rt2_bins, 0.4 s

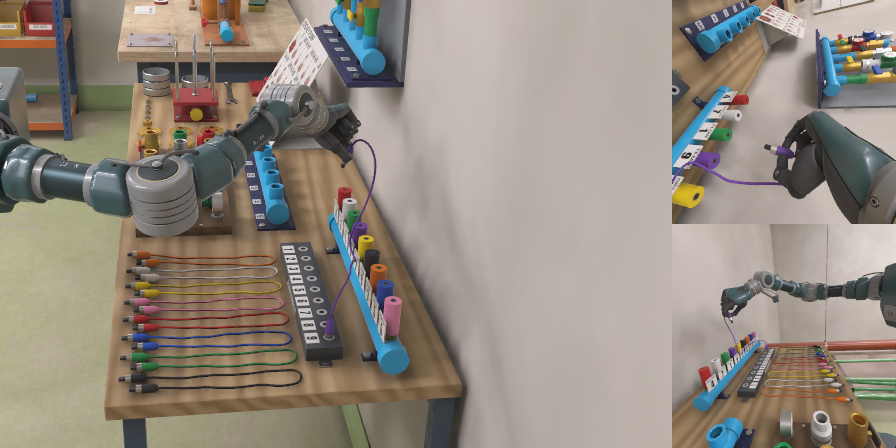R 717 -6 276, 69 -3 -72, 16 98 11, 1, tips 18 35 106, 18 57 109, 6 45 63, -10 43 56, -22 42 51. Base. Camera 369 -1564 915, 18 88 -44, 98 -18 5

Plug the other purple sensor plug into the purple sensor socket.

0 152 117 92 107 88 150 255 128 128 128 128 128 128 128 128 128 128 128 128 128 128 128 128 128 128
